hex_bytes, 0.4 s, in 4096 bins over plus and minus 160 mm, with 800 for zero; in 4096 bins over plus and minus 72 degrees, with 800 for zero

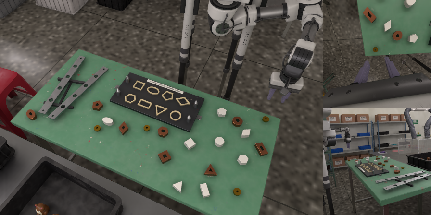R 474 841 650, 0 100 0, -97 0 26, 43. Base. Camera 1023, 0 81 58, 100 0 0

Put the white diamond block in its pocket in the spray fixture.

AE5A44B347FA80883D9AE800800800
